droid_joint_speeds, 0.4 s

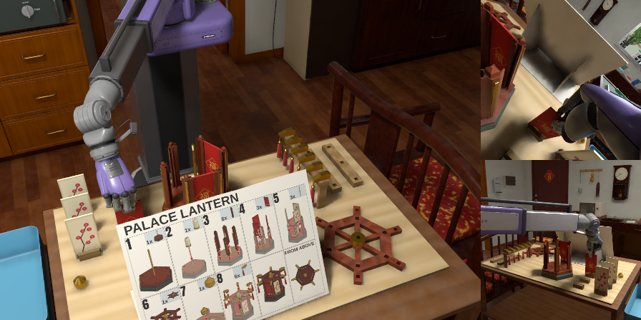R joints 29 85 220 24 -58 -46, 763 -308 937, -3 0 -100, 99 15 -3, 0, tips 17 40 122, 22 55 121, 4 53 120, -8 31 78, -18 32 70. Torso joints 703. Base. Camera 1677 -376 1803, -72 28 -64, 37 93 -1

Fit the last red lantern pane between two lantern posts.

[0.00, 0.08, -0.005, -0.02, -0.07, 0.04, 1.00, 0.000, 0.000, 0.000, 0.000, 0.000, 0.000, 0.000, 0.000, 0.000, 0.000, 0.000, 0.000, 0.000, 0.000, 0.000, 0.000, 0.000, 0.000, 0.000]
